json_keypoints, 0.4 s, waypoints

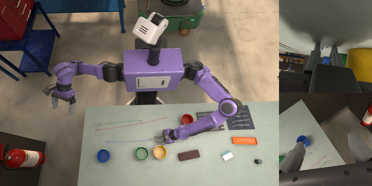R 299 -485 401, 64 -24 -73, -41 -91 -7, 94. L 414 38 18, 8 -74 -67, 100 10 0, 24. Base. Camera 574 -92 1208, -40 1 -91, 3 100 0
{"right": {"points": [222.3, -456.5, 488.6, 322.7, -433.0, 404.8, 275.5, -536.5, 396.8]}, "left": {"points": [404.6, 126.7, 98.4, 435.6, 39.9, 18.5, 392.0, 35.5, 18.4]}, "base": [0.0, 0.0, 0.000]}

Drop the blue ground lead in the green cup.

{"right": {"points": [222.8, -456.6, 488.4, 323.2, -433.2, 404.6, 275.9, -536.6, 396.6]}, "left": {"points": [405.4, 127.1, 96.2, 433.8, 39.9, 16.4, 395.0, 36.1, 16.3]}}
